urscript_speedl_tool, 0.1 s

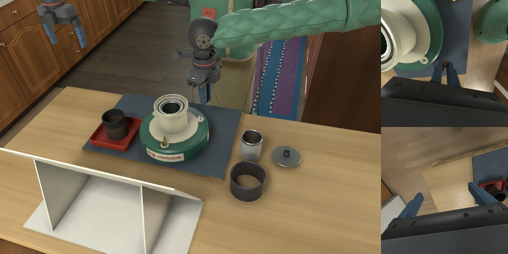R -439 439 917, 0 100 0, 94 0 -34, 110. L 13 555 721, 0 100 0, 59 0 81, 13. Camera 663, -4 68 73, 100 6 0

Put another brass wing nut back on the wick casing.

speedl(in_tool([0.000, 0.000, 0.000, 0.00, 0.00, 0.00]), a=5) # right
rq_move(0) # right
speedl(in_tool([-0.003, -0.031, -0.015, -0.02, -0.01, -1.90]), a=5) # left
rq_move(255) # left
